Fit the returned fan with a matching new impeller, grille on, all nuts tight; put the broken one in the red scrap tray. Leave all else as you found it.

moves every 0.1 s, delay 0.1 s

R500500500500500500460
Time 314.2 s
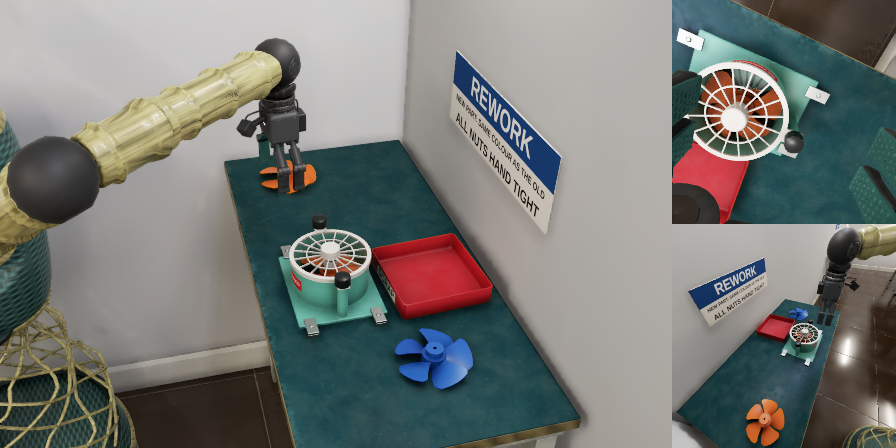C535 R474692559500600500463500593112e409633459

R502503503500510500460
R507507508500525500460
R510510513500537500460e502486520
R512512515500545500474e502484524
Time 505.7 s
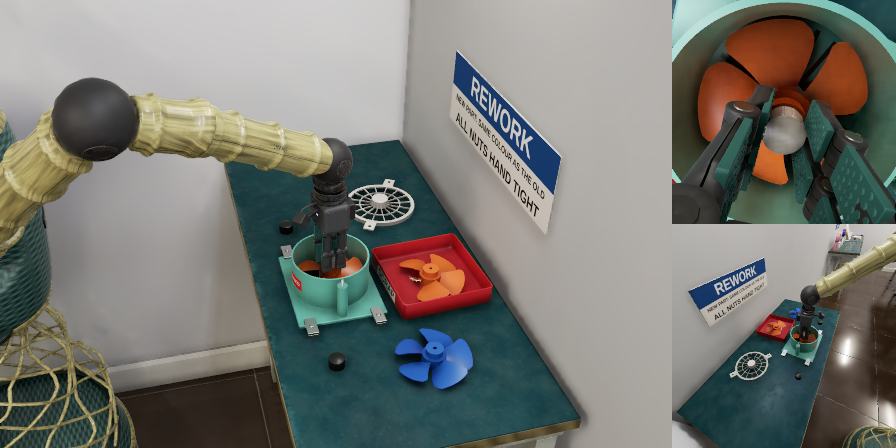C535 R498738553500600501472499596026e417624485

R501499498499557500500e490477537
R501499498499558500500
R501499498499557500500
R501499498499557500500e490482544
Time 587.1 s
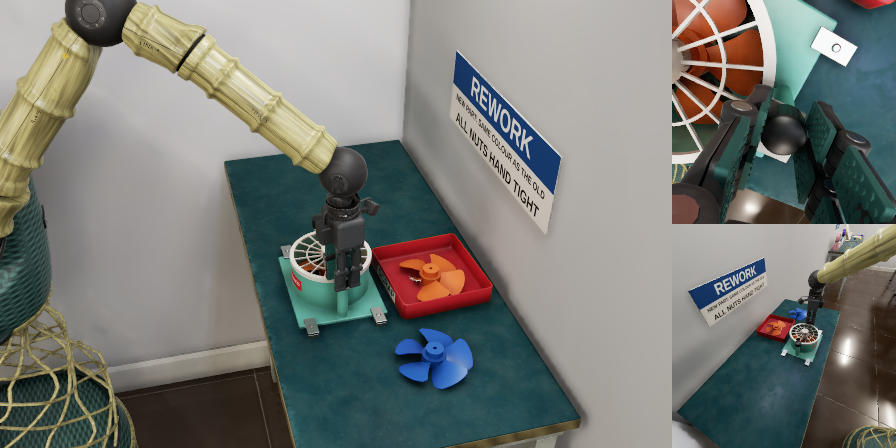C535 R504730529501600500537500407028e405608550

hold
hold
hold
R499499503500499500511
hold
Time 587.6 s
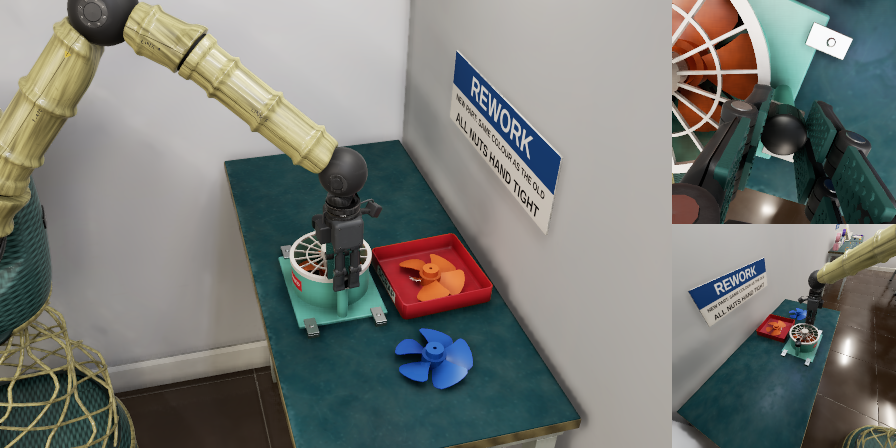C535 R504730529501600500532500405028e405608552

hold
hold
R500500500500498501500
R500500500500487501500
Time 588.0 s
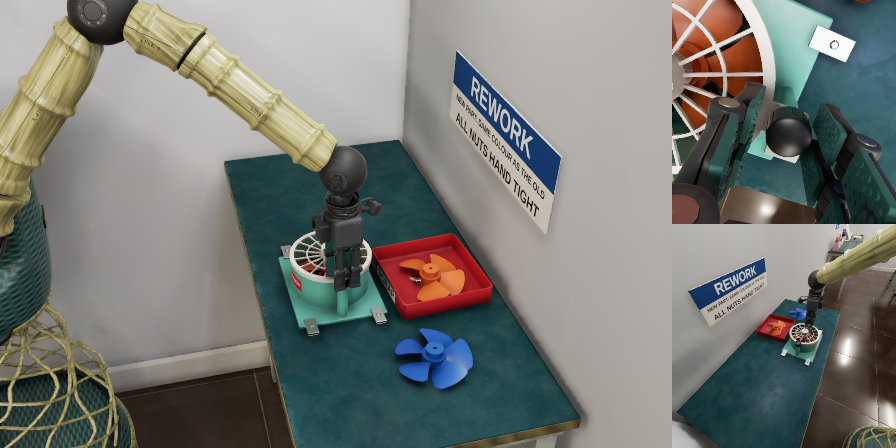C535 R504730529501600500533500406040e405608553

R500500500500472500500
R499500499500458500500e499492462
R499500499500449500500
R500500500500445500500
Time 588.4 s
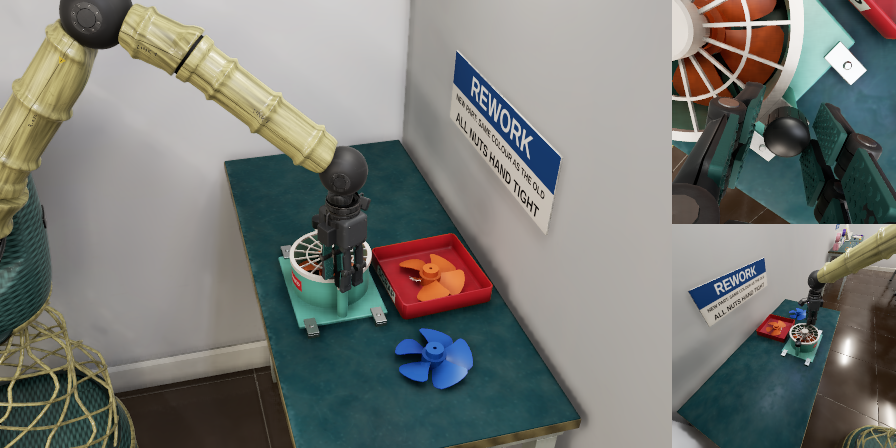C535 R504730529500600500572500431040e405606544

R500499500500444500500e501497451
R500499500500444501500
R500499499500444501500
R500500500500444500500e502506450
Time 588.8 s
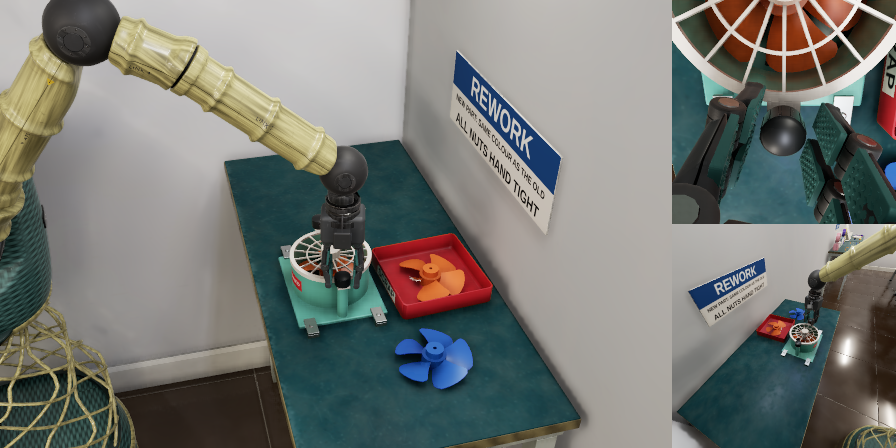C535 R504730529500600499600500507040e405605523

R500500501501444500500
R499500500501444500500
R500500499500444501500e504514454
R500500500500444501500
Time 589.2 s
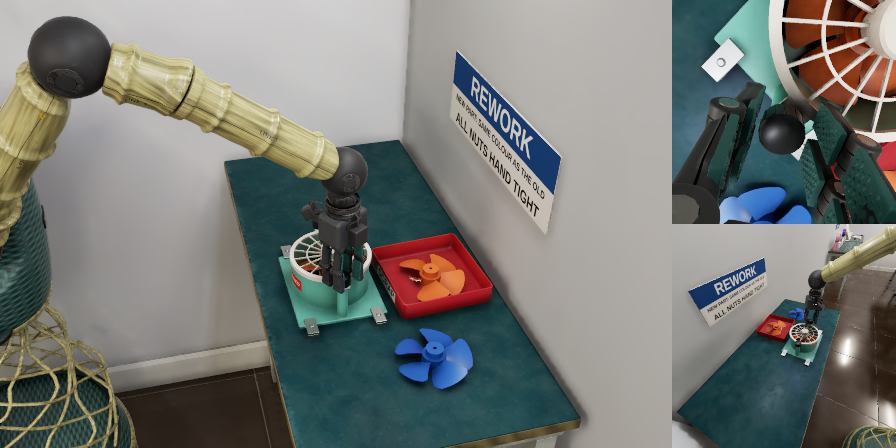C535 R504730529500600500562500579040e406608503

R500499500500444500500e505519456
R499500500500445500500
R499500500500444500500e505522461
R500500501500444500500
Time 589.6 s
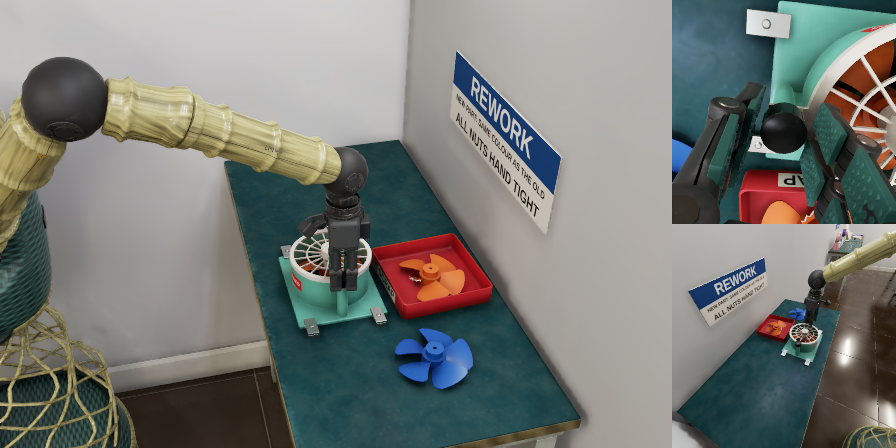C535 R504730529500600500483500598040e408616485

R500500500500445501500e506525466
R500500500500444501500
R499501500500443500500
R499500501500443500500e506525474
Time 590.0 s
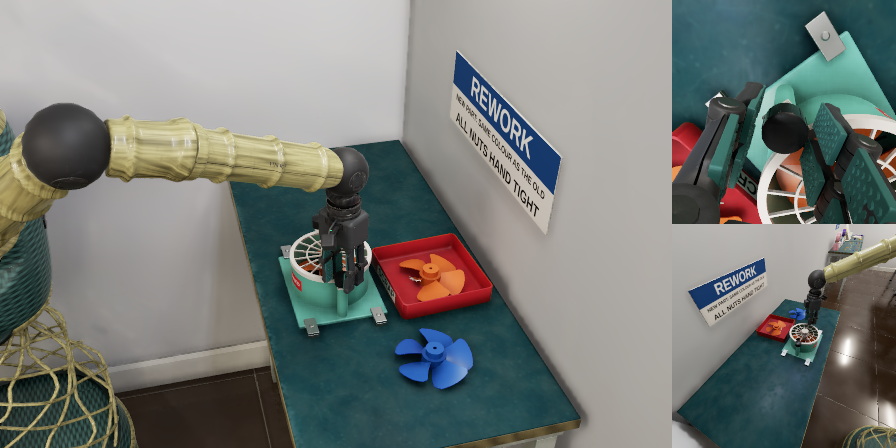C535 R505730529500600500415500553040e411626470

R499499501500444501500
R500500500500444501500
R500501500500445500500e505523481
R499500501501445500500
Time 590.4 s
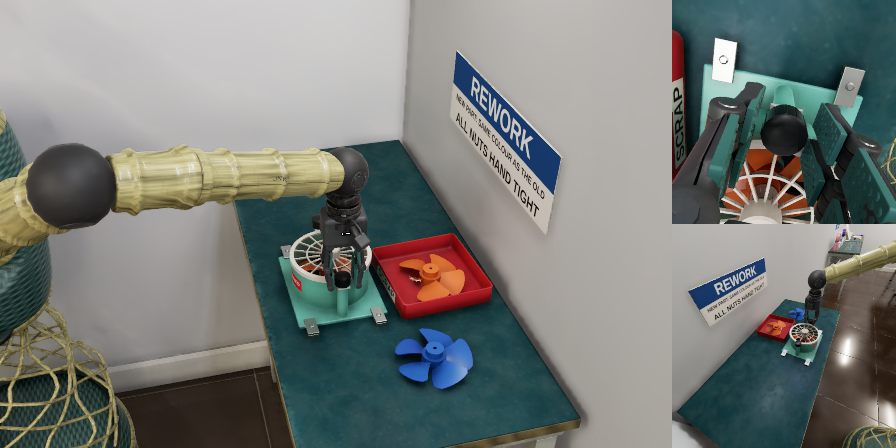C535 R504730529500600499404500473040e413636460

R499500500500446501500
R500500501500447500500e505519488
R500500501500447500500
R499500500500454501500
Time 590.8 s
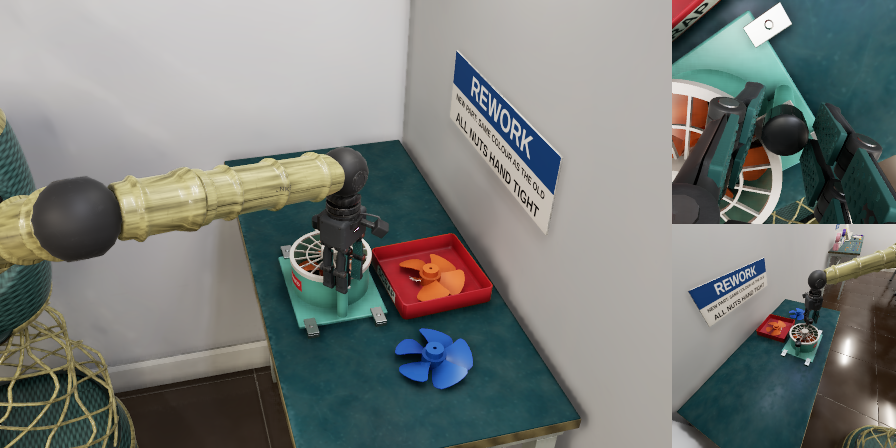C535 R504730529500600500453500412040e415645454

R500499500500462500500e503512494
R499499501500477500500
R499500500500491500500
hold
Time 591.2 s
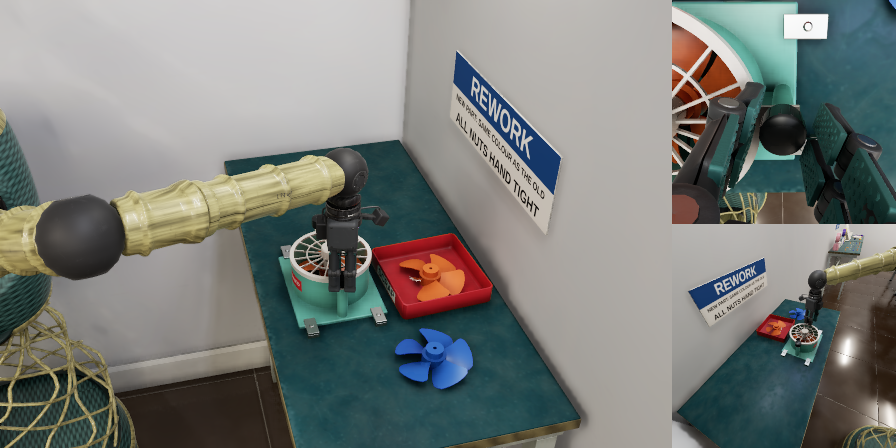C535 R504730529500600500497500400040e416650451

R500499501500500500484
hold
hold
hold
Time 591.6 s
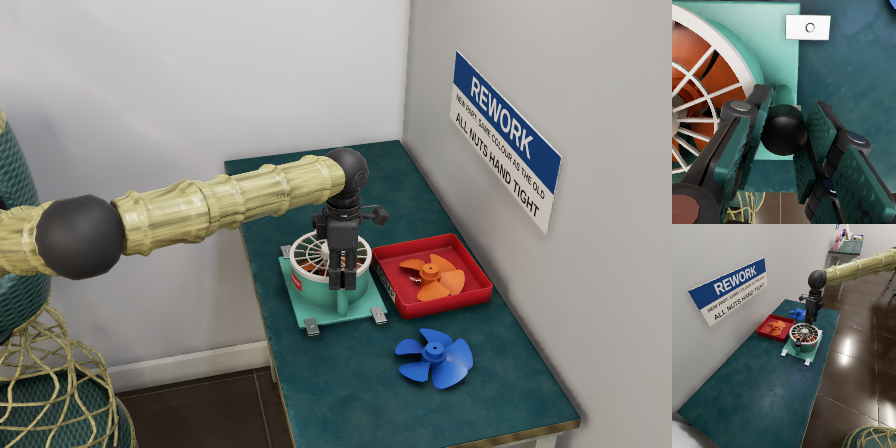C535 R504730529500600500498500400028e416650451

R499500500500501500500
R499500500500511500493
R499500500500525500504
R499500501500538500500e498490506
R499500501500548500500
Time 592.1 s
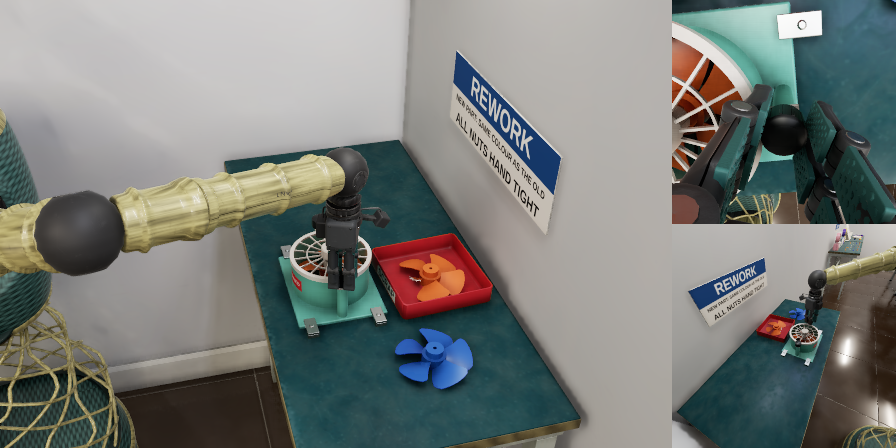C535 R504730529500600500480500402028e416648452

R499500501500553500500
R499500501500553499500e496483511
R499500501500554499500
R500500501500555499500e495480515
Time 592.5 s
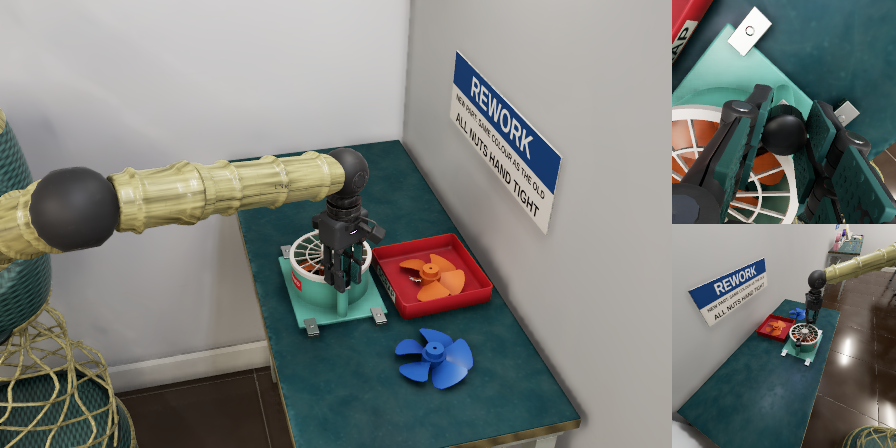C535 R504730529500600500419500441028e414642456

R500500501499556499500
R500500501499556499500e494477519
R500499501499556499500
R500499501499556499500
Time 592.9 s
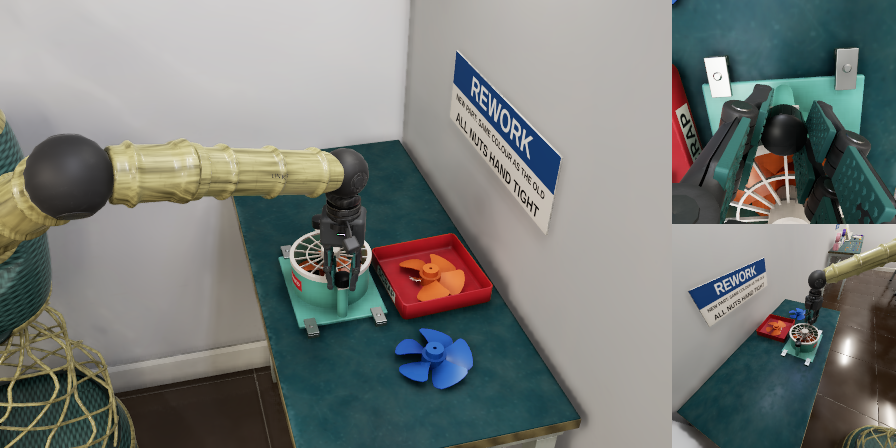C535 R504730529500600500402500520028e412633463

R500499501499556499500e494475528
R500499502499556499500
R500499502499556499500
R500499502499556500500e495476537
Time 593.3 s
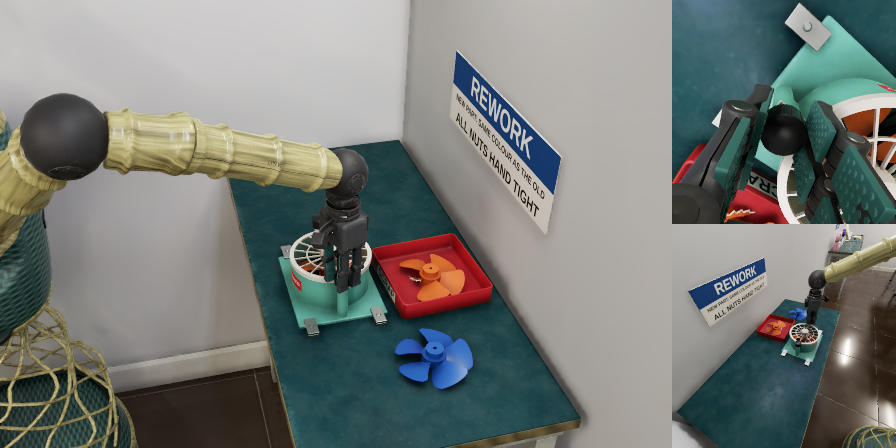C535 R504730529500600501449499586028e410623474

R500499502499556500500
R500499502499556500500e495478543
R500499502499556500500
R500499502499556500500e496483545
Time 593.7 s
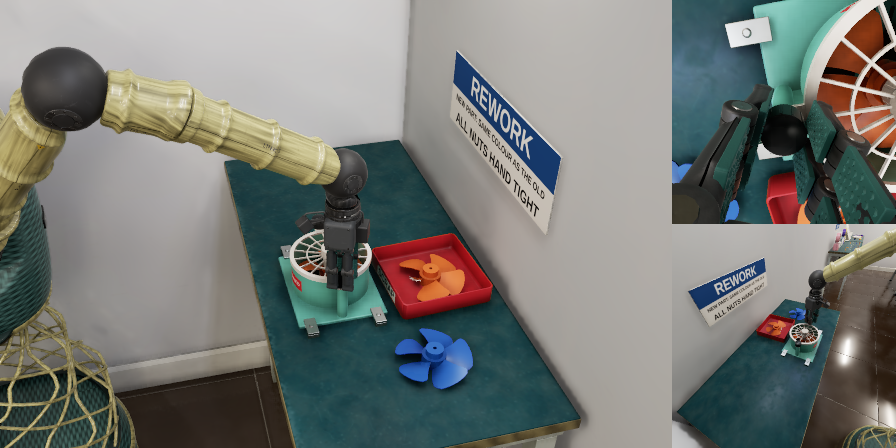C535 R504730529500600501530499595028e407613490

R500499502499556500500
R500499502499556500500
R500499502499556500500e498491550
R500499502499556500500
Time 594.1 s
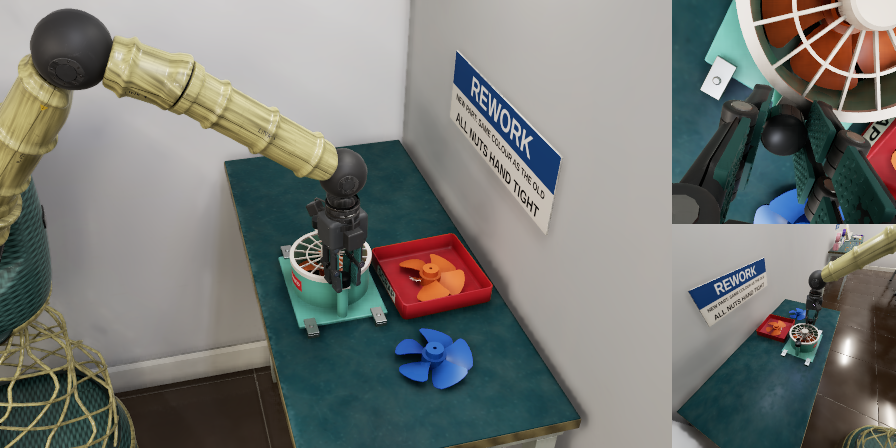C535 R504730529501600501591499541028e406606510

R500499502499556500500
R500499502499556501500e499500549
R500499502500556500500
R500499502500556500500
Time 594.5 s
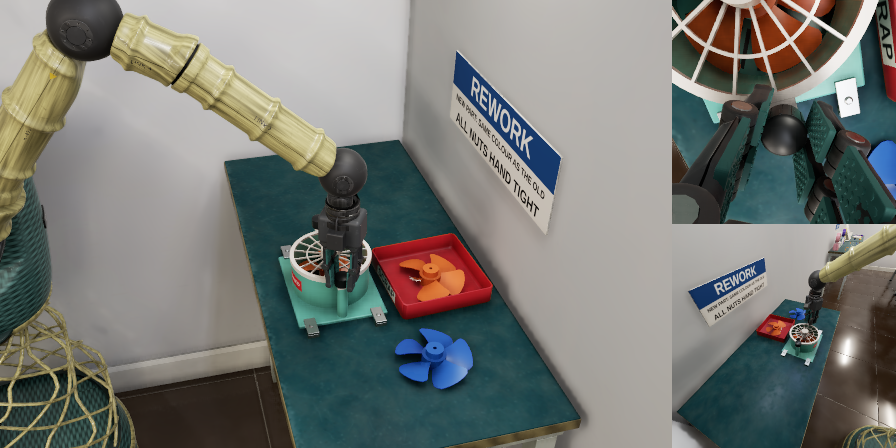C535 R504730529501600500592500460028e405605530

R500499503500550500500
R500499503500540500500e501507534
R500499503500526500500
hold
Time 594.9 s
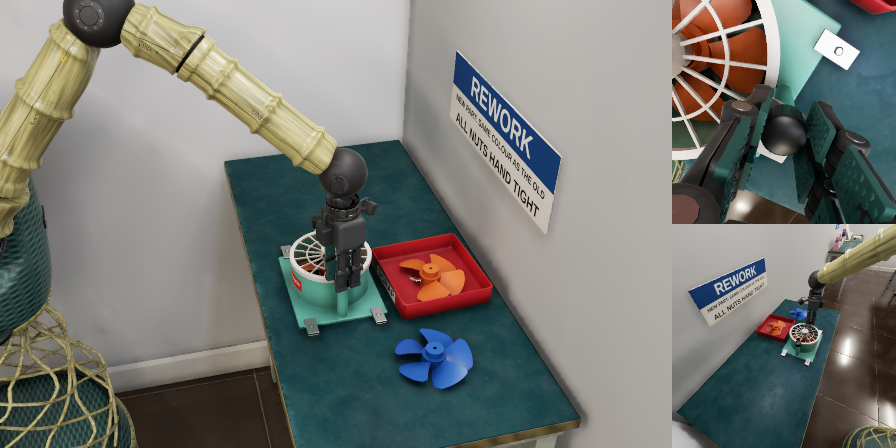C535 R504730529501600500541500409028e405607548

R499499503500502500500
hold
hold
hold
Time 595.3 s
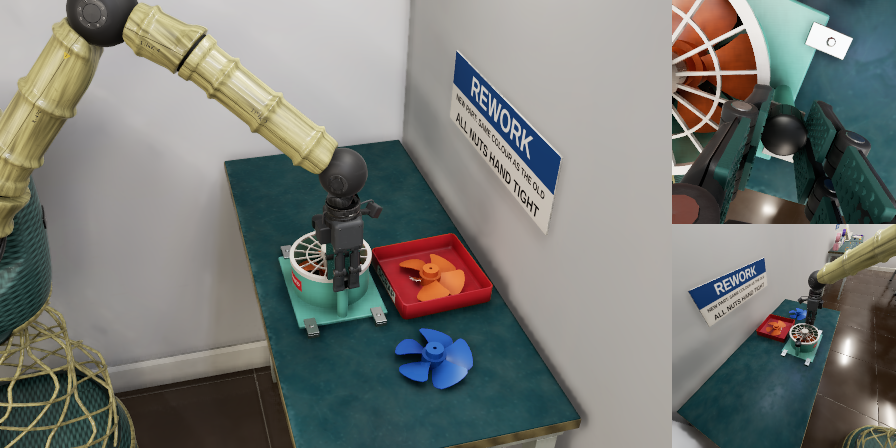C535 R504730529501600500531500405028e405608551

R500499503500499500511
hold
hold
hold
hold
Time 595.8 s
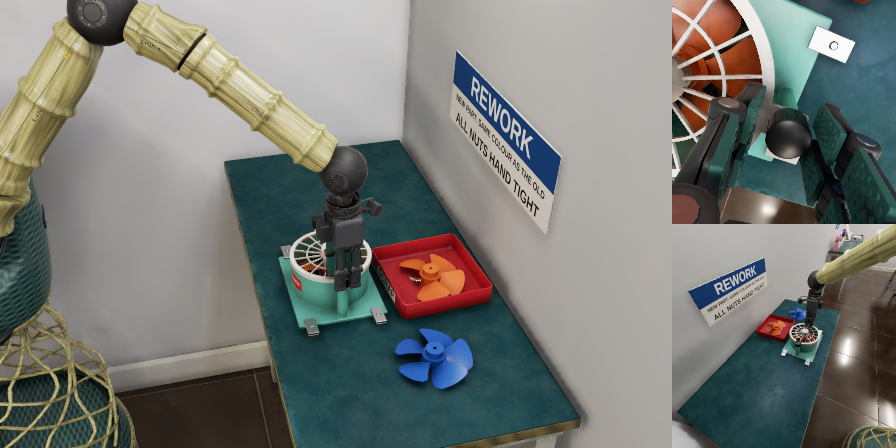C535 R505730530501600500532499405039e405608551

R499500500500491501500
R499500500500478501500
R499500499500464500500e499493467
R499500499500452500500
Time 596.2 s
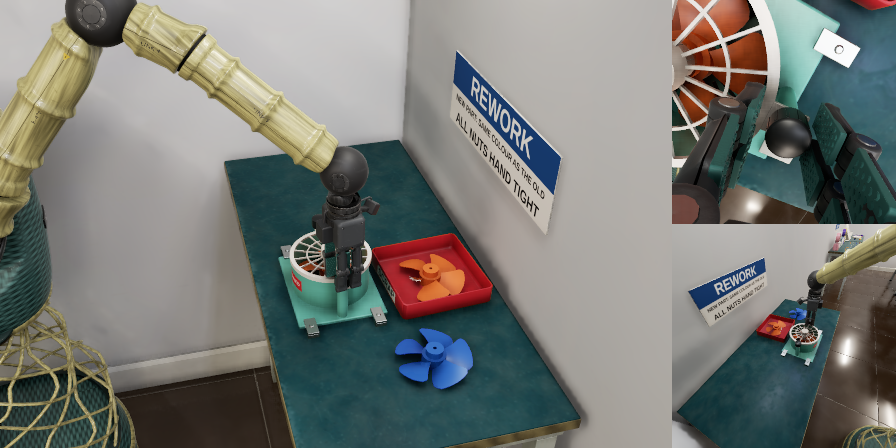C535 R504730529500600500546500411039e405607548

R500499500500446500500
R501499501500444500500e501497451
R500500500500443501500
R500500499501444501500
